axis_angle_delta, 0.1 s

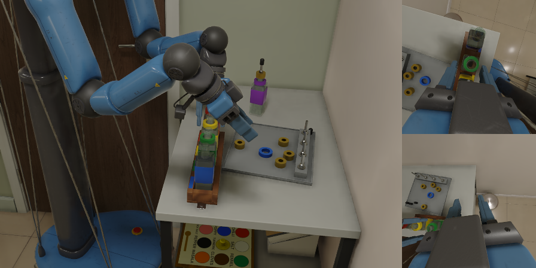R 608 -247 291, 60 29 -74, 44 -90 0, 42. L 471 -80 184, 12 -41 -90, -96 -28 0, 55. Base. Camera 771 -1067 807, -26 80 -54, 94 33 2

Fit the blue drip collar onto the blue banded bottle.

right position: 0.0 0.0 0.0
left position: 2.4 2.5 1.6; rotation: 0.88 0.13 0.46 0.1
base: 0.0 0.0 0.0
